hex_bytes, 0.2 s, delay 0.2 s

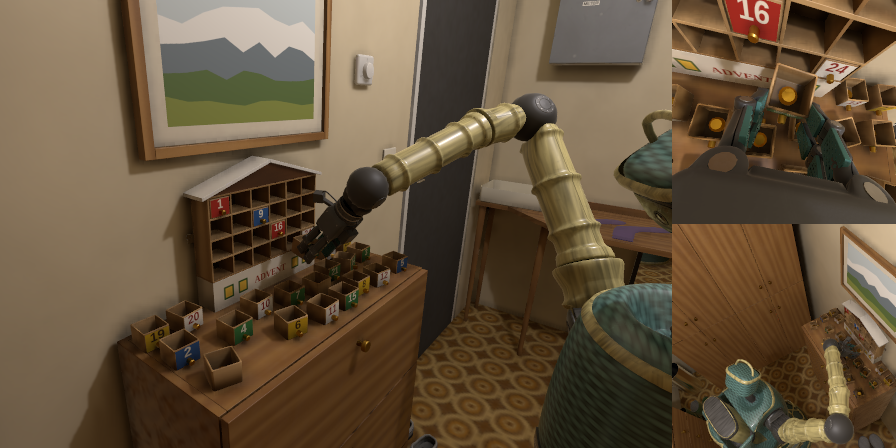R -36 369 916, -46 77 44, 69 0 72, 49. Camera 468, 1 32 95, 100 -3 0

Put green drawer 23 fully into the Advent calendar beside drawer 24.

805804806809803809AC7
